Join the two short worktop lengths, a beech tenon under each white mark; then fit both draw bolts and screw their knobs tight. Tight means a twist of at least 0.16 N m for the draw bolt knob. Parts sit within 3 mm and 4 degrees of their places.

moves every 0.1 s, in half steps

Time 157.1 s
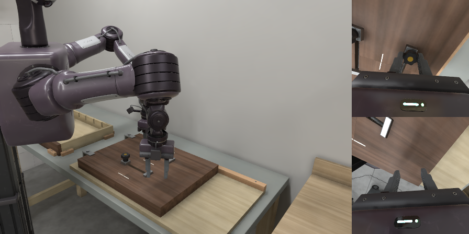C521 R486634454500600500600500493048e488532388 L473641526499600499549501587032e428531569

L503502499503614499500e505506498
L503502499501616498500
L503502499500616500500e505506498
L503502499500616500500
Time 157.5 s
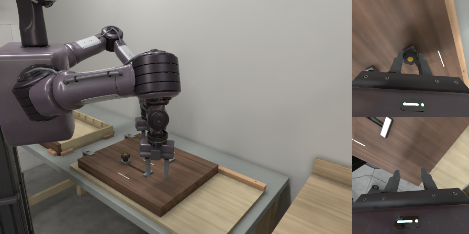C521 R486634454500600500600500493048e488532388 L473641526500600500598500518032e428531569

L501502498500616500500
L501502498500608500512
L501502498502566501500
L499500497502524501500
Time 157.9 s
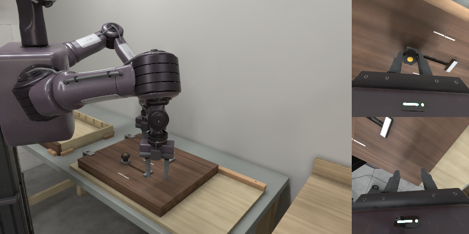C521 R486634454500600500600500493048e488532388 L473641526500600500590500457040e429527567

hold
L498500499500500500500
hold
hold
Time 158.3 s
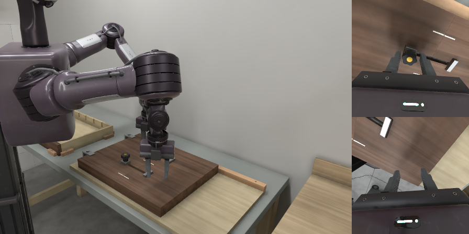C521 R486634454500600500600500493048e488532388 L474641526500600500590500456044e429527566

hold
hold
L498498499500452500500
L498498499500402500500
L497500501501386498500
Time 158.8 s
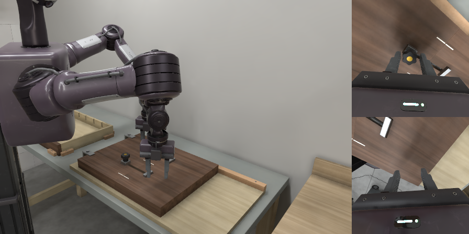C521 R486634454500600500600500493048e488532388 L473641526499600500600501491044e428530568

L497498501501386498500
L498498499500384500500
L498500499500384500500
L498500499501384498500e496522509
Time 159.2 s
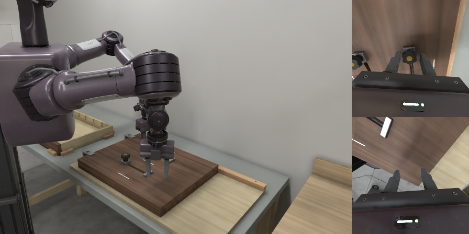C521 R486634454500600500600500493048e488532388 L473641526499600500578500562044e427536571

L498498499501386498500
L496498499500386500500
L498500499498384499500
L498500499501384498500e498518506
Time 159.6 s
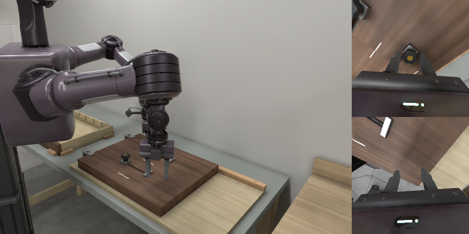C521 R486634454500600500600500493048e488532388 L473641526500600500492500600044e426542574

L498498499500386500500
L498498499500386500500
L498498499500384500500
L498498499500384500500e503504499
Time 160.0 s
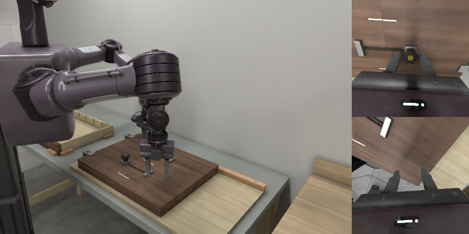C521 R486634454500600500600500493048e488532388 L473641526500600500418500558044e425546575

L497500501500386500500e503492497
L498498499501386498500
L496498499500386500500e503504497
L498498499500384500500e507498494
